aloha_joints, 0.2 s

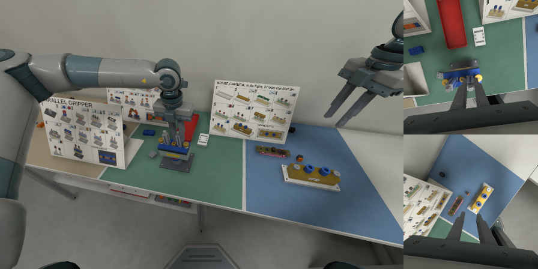R joints 101 69 -76 110 -78 111 120, 499 -440 306, 0 0 -100, -97 -23 0, 34. L joints 100 30 -97 114 -83 85 -110, 530 92 178, 0 0 -100, -22 -97 0, 19. Torso joints 724. Base. Head 0 46. Camera 136 -2 608, 69 0 -72, 0 -100 0
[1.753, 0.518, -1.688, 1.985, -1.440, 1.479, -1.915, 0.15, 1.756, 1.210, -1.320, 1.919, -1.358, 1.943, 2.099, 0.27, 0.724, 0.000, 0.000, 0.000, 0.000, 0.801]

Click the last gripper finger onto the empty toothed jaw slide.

[1.747, 0.518, -1.691, 1.985, -1.447, 1.475, -1.915, 0.00, 1.756, 1.210, -1.320, 1.919, -1.358, 1.943, 2.099, 0.27, 0.724, 0.000, 0.000, 0.000, -0.001, 0.801]
